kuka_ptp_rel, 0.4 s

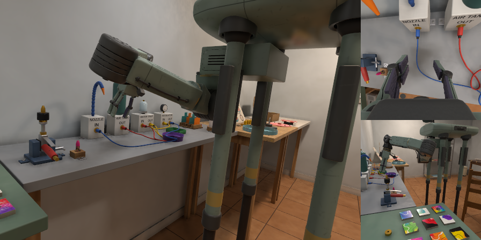R joints -80 104 69 133 86 95 126, 614 104 136, 30 19 -93, 3 -98 -19, 60. Torso joints 618. Base. Camera -145 640 259, 61 -78 -14, -77 -63 9

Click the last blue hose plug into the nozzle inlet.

PTP_REL {A1 -5.60, A2 -2.85, A3 -6.07, A4 3.79, A5 -4.17, A6 -0.74, A7 0.46}
